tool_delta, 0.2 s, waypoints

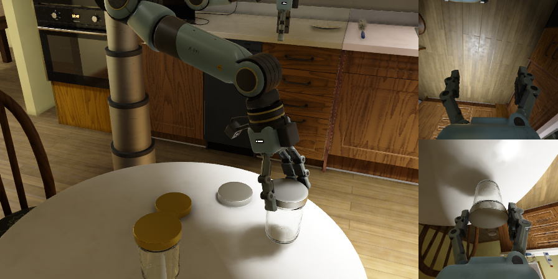R 144 436 599, 26 94 -23, 68 -1 74, 76. L 260 340 1425, 0 100 0, 22 0 98, 104. Camera 527, 0 47 88, 100 -1 0

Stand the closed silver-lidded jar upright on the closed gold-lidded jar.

R499499498500500500483 L500500500
